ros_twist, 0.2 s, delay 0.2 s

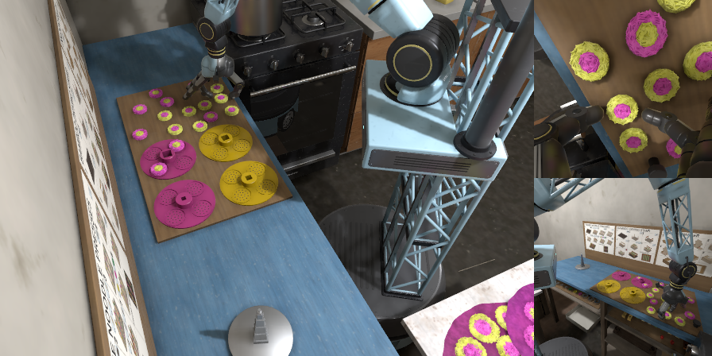R 658 -274 25, 2 0 -100, 99 11 2, 56, tips 0 -41 164, 30 125 157, 0 38 166, -30 123 159. Base. Camera 294 915 947, 11 -66 -75, -99 -15 -1

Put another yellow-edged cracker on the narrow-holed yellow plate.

twist: {linear: {x: 0.000, y: 0.000, z: 0.000}, angular: {x: 0.00, y: 0.00, z: 0.00}}
gripper: {position: 0.056}
thumb: {thumb_x: 0.000, thumb_y: 0.000, thumb_z: 0.005}
index: {index_x: 0.000, index_y: 0.000, index_z: 0.000}
middle: {middle_x: 0.000, middle_y: 0.000, middle_z: 0.000}
ring: {ring_x: 0.000, ring_y: 0.000, ring_z: 0.000}
cmd_vel: {linear: {x: 0.000, y: 0.000}, angular: {z: 0.00}}
